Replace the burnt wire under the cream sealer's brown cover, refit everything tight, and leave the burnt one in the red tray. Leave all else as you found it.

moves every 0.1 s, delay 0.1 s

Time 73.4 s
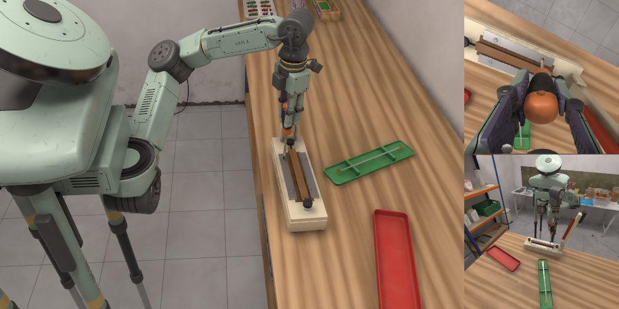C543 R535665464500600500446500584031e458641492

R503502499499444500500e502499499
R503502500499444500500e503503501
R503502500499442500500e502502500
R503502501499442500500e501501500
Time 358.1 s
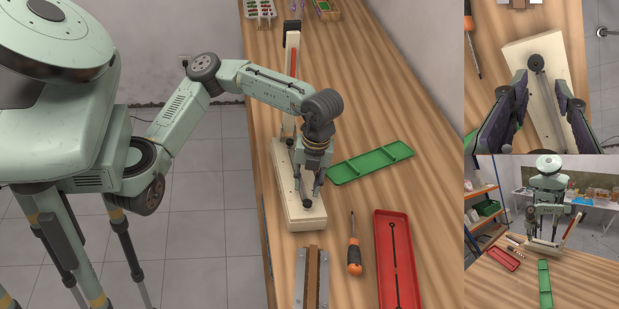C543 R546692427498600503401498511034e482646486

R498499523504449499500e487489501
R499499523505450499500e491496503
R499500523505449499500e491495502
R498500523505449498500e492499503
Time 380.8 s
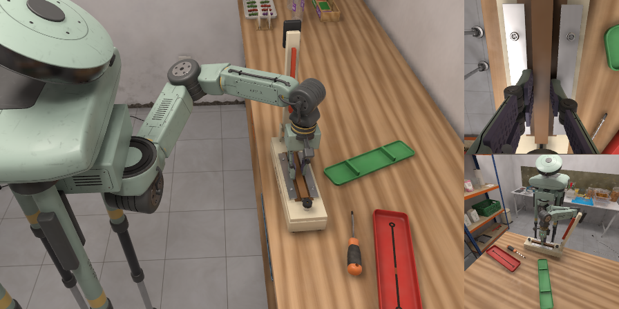C543 R544703451500600500600500508020e468658496

hold
R500500500500500500510
R500500500500500500503
R500499500
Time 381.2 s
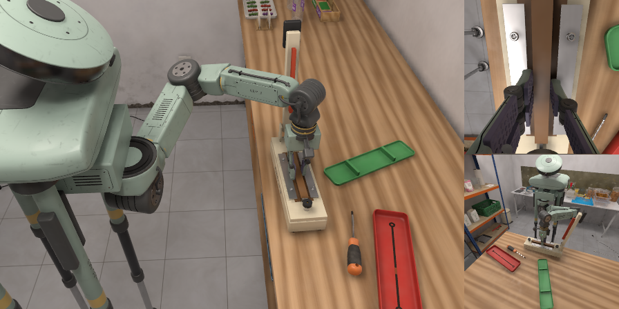C543 R544703451500600500600500508023e468658496

R500498500
R500492499500500500505e501491497
R500483498
R501475491500500500522
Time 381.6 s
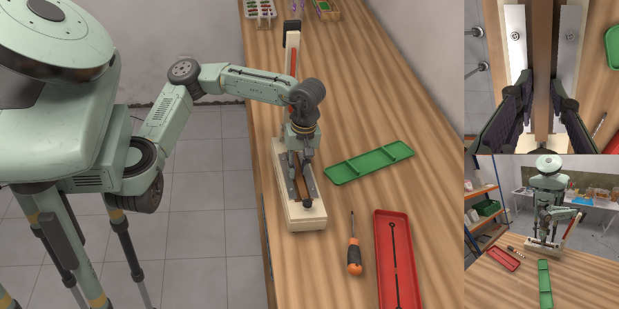C543 R544701450500600500600500508024e468657496

R502470479
R503472474
R502480477
R501489485
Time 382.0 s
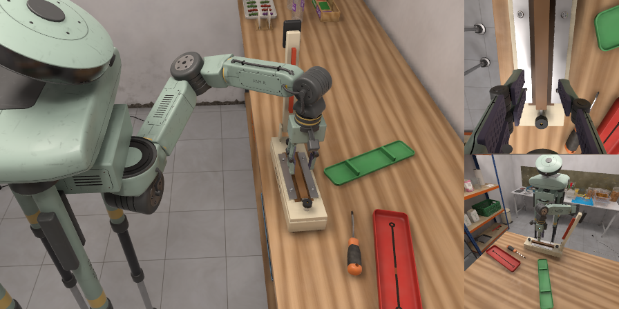C543 R545689443500600500600500508046e472650492

hold
hold
hold
R500500500
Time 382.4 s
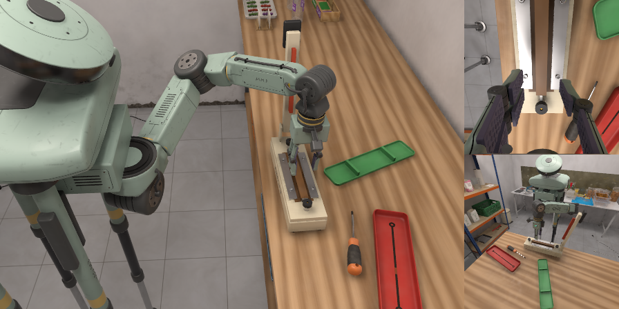C543 R545687439500600500600500508046e474648491

R501500500500502500500
R504500498500510500500
R507500496500521500500e510504497
R511501493500534500500e516507495
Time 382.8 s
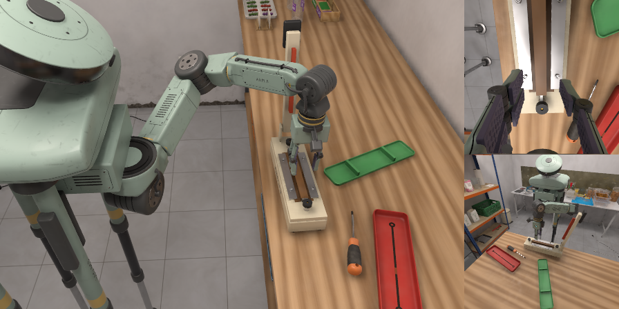C543 R546687439500600500600500501046e475649491

R515501490500543500500e516499492
R517501489500548500500e517499491
R516501490500550500500e519504491
R517502490500550500500e516499490
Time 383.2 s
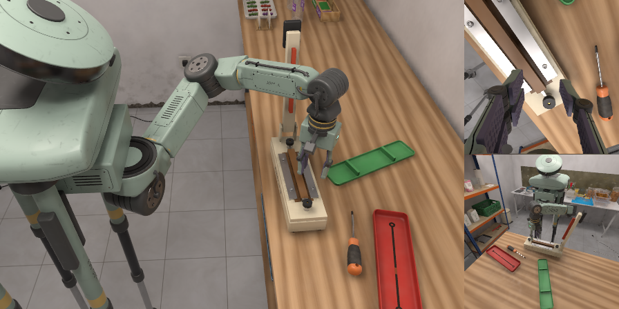C543 R552687435500600500582500443046e483650487

R518502489500552499500e516500490
R516501489500551499500e518504490
R517502489500552500500e515499489
R518502490500552500500e516500488
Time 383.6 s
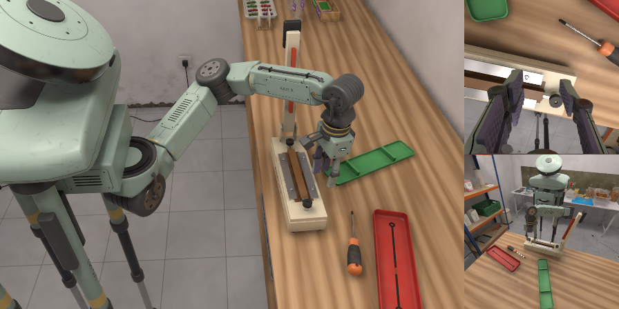C543 R559687430500600500520500402046e490651483

R517500490500551499500e518507489
R517501489500553499500e515500488
R517502489500552500500e513497487
R517501490500551500500e515503487
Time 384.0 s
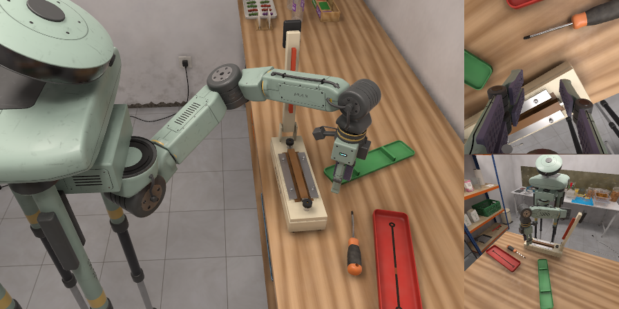C543 R567688425500600500444500417046e497651477

R517501489500552499500e518509487
R517501489500551499500e513499487
R516501490500547500500e509494487
R512500492500537500500e509498489
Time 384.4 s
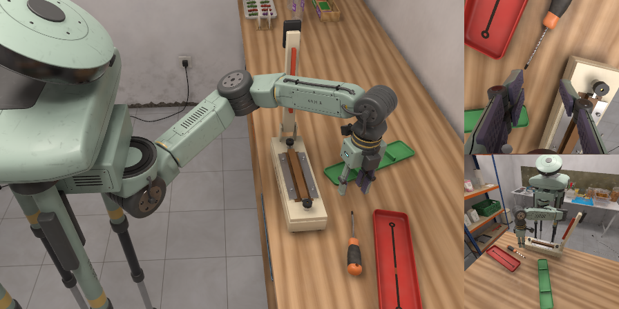C543 R574689421499600500402499479046e504652471

R508501495500526499500e507503494
R504501498500514499500
hold
hold
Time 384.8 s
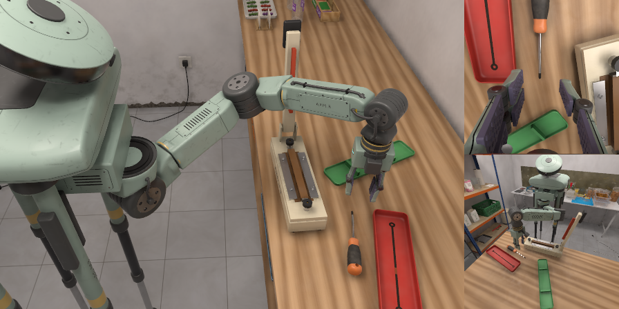C543 R578689418500600500402500520046e507652468

R500500500500500500500
hold
R500501498
R499506491
R497513481
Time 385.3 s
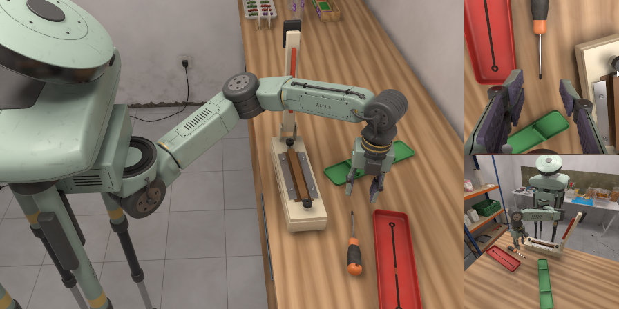C543 R578689417500600500402500520046e507652468

R495521469500499500500
R493528459e512510489
R492532454e513509486
R492531456e514512485
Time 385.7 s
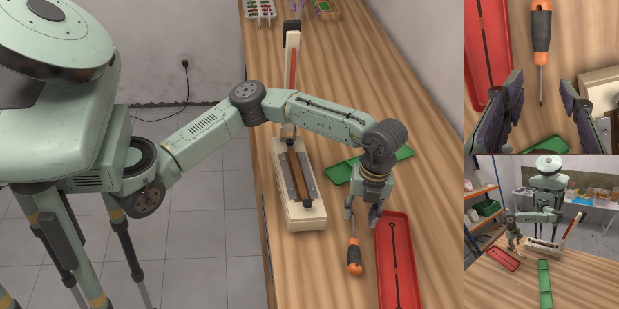C543 R575700403500600500402500520046e511656465

R494528467499499500500e512513488
R497524480e507511494
R498520489e504509497
R499518494
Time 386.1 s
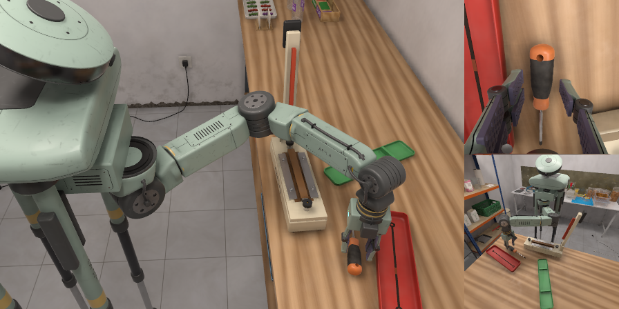C543 R573711390500600500402500519046e516661459

R500518497
R500515499
R499509500
hold
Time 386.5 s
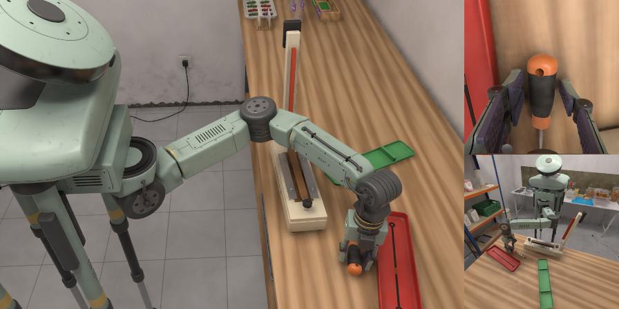C543 R573719389500600500402500519046e517665459

hold
R501500500500500500481
hold
R500500500
hold
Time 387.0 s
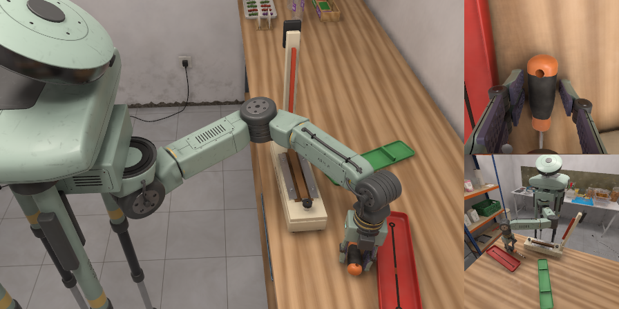C543 R573719389500600500402500519042e517665459

hold
hold
hold
R500500500500500500492
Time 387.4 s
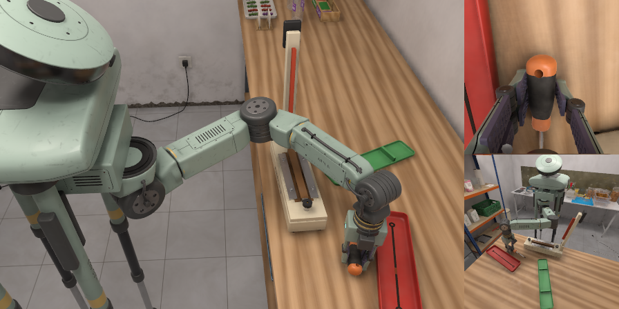C543 R573719389500600500402500519033e517665459

hold
hold
hold
hold
R500488500
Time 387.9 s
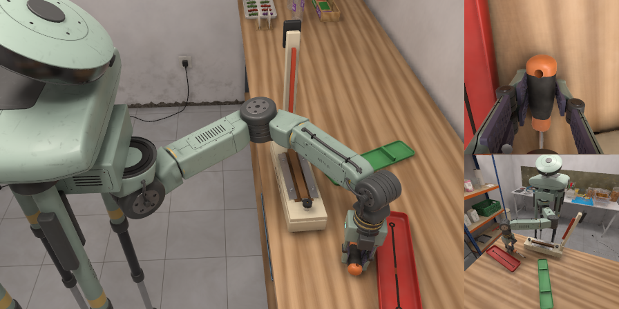C543 R573719389500600500402500519032e517665459

R499475499e499485497
R494461494499498500500e497479497
R488453487496496500500e496479498
R480450479493493500500e495480499
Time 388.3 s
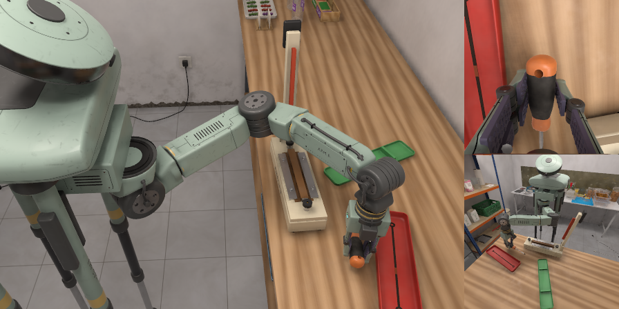C543 R571706387500600498401500517032e516660459

R475453473492491500500e495482499
R472454470491490500500e495483498
R472459470489491501500e495486500
R471476472486490501500
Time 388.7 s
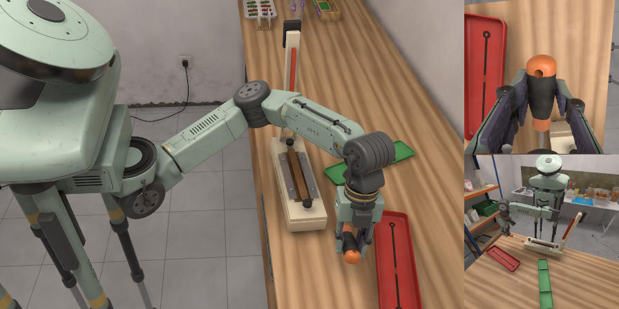C543 R560686375502599485400502503032e514652458

R472494478482490502500
R482503496479495501500
R493503514477499500500e478545543
R498504524476500499500e472553544
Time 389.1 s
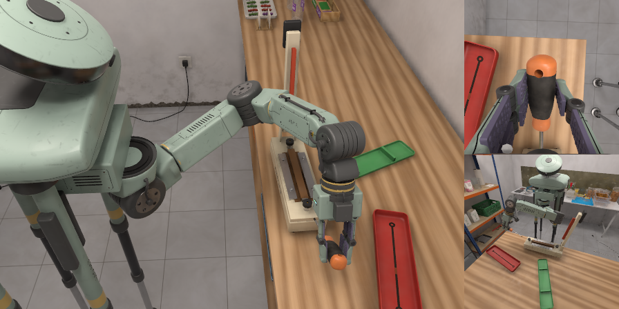C543 R550683371503589455400500493032e507662471

R498505527477500498500e470554537
R498505523483500499500
R499504519489500499500
R498498519498500500500
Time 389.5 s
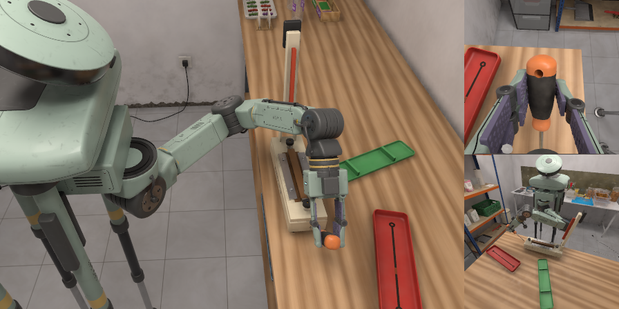C543 R550684380505575434400500492032e498679483

R498493521506500501500
R499490519511500501500
R499491515513500501500
R499490514514500501500e502465496
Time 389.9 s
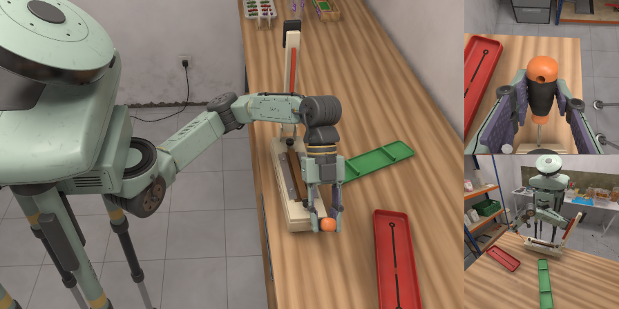C543 R549681389505580441400500492032e495678485

R499489515514500501504e501467496
R498490516514500501500e501469494
R499492517515500502500e501471493
R499493517515500502500e500473493
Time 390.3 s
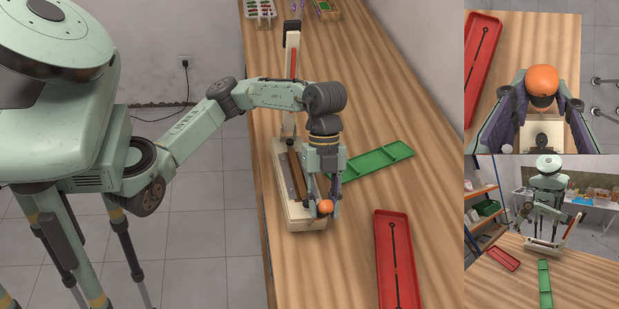C543 R549677395503591458400500492032e495664483

R498493517514500501500e500476493
R498494518514500501500e498477494
R499495518514500501500e498477493
R499496517514500501500e498480493
